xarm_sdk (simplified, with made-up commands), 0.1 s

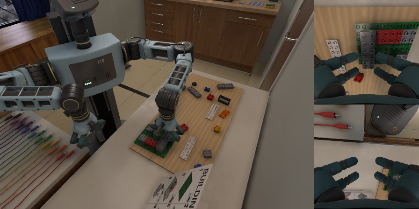R 385 -134 876, 0 0 -100, -50 86 0, 32, tips 19 -24 109, 19 24 109, -19 24 109, -19 -24 109. L 507 147 822, 0 0 -100, -91 -42 0, 31, tips 19 24 108, 19 -24 109, -19 -24 109, -19 24 109. Base. Camera 870 -124 1451, -61 38 -69, 54 84 -2
right.set_servo_cartesian([385.3, -133.6, 876.5, -180.0, 0.0, -149.9])
right.set_gripper_position(244)
right.move_thumb(18.6, -24.2, 109.3)
right.move_index(18.6, 24.0, 109.2)
right.move_middle(-18.6, 24.0, 109.2)
right.move_ring(-18.6, -24.0, 109.2)
left.set_servo_cartesian([507.2, 146.5, 821.7, -179.7, -0.1, -65.2])
left.set_gripper_position(238)
left.move_thumb(18.6, 23.7, 108.5)
left.move_index(18.6, -23.7, 108.7)
left.move_middle(-18.6, -23.7, 108.8)
left.move_ring(-18.6, 23.7, 108.7)
base.move(0.0, 0.0, 0.0)

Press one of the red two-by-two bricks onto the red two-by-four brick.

right.set_servo_cartesian([385.2, -133.1, 876.5, -179.9, 0.0, -149.9])
right.set_gripper_position(246)
right.move_thumb(18.6, -24.4, 109.3)
right.move_index(18.6, 24.3, 109.3)
right.move_middle(-18.6, 24.3, 109.3)
right.move_ring(-18.6, -24.3, 109.3)
left.set_servo_cartesian([495.0, 214.9, 816.2, -179.8, 0.0, -76.2])
left.set_gripper_position(237)
left.move_thumb(18.6, 23.7, 109.5)
left.move_index(18.6, -23.1, 108.6)
left.move_middle(-18.6, -23.1, 108.7)
left.move_ring(-18.6, 23.2, 108.6)
